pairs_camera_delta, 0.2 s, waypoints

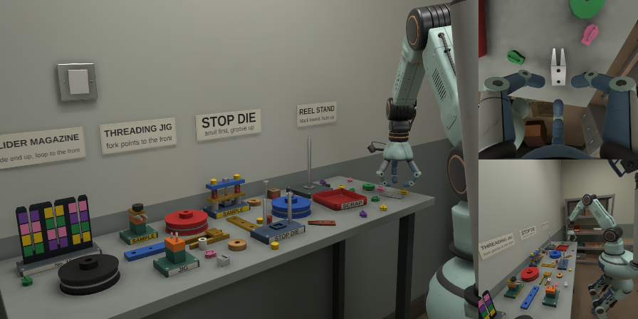R 516 86 1336, 3 98 20, 95 -9 29, 45, tips 0 -31 133, 26 15 132, -26 15 133. Base. Camera 414, -4 -98 -20

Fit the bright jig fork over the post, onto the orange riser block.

position x=+0 y=+2 z=+0 rotation rx=+0.2 ry=-0.1 rz=-0.1 grip=+1 thumb thumb_x=+0 thumb_y=+0 thumb_z=+0 index index_x=+0 index_y=+0 index_z=+0 middle middle_x=-1 middle_y=+0 middle_z=+0 | base forward=+0 left=+0 turn_left=+0.0
